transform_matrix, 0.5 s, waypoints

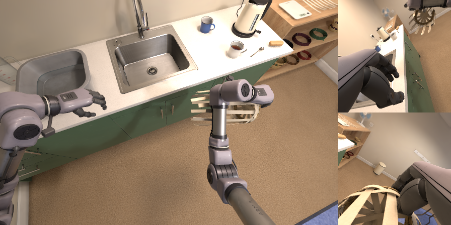R 529 -390 364, 7 -36 -93, 19 -91 37, 1, tips 15 38 123, 21 54 124, 5 53 124, -12 56 121, -29 52 109. L 450 281 415, 12 -13 -98, -63 75 -18, 32, tips 15 -24 124, 23 -70 125, 5 -71 125, -13 -71 122, -33 -71 109. Base. Head 0 66. Camera 220 0 910, 41 0 -91, 0 -100 0
right matrix: 0.979 0.189 0.072 0.529 0.203 -0.910 -0.362 -0.390 -0.003 0.369 -0.930 0.364; gripper: 0.001; thumb: 0.015 0.038 0.123; index: 0.021 0.054 0.124; middle: 0.005 0.053 0.124; ring: -0.012 0.056 0.121; little: -0.029 0.052 0.109
left matrix: -0.764 -0.634 0.115 0.450 -0.645 0.753 -0.132 0.281 -0.003 -0.175 -0.985 0.415; gripper: 0.032; thumb: 0.015 -0.024 0.124; index: 0.023 -0.070 0.125; middle: 0.005 -0.071 0.125; ring: -0.013 -0.071 0.122; little: -0.033 -0.071 0.109
base: 0.000 0.000 0.000
head: 0.002 1.151

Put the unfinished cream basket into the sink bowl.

right matrix: 0.979 0.191 0.073 0.529 0.205 -0.908 -0.365 -0.390 -0.003 0.372 -0.928 0.364; gripper: 0.000; thumb: 0.015 0.044 0.121; index: 0.021 0.048 0.122; middle: 0.005 0.049 0.121; ring: -0.012 0.055 0.121
left matrix: -0.764 -0.635 0.115 0.450 -0.646 0.752 -0.132 0.280 -0.002 -0.175 -0.985 0.414; thumb: 0.015 -0.023 0.124
base: 0.143 0.058 0.163
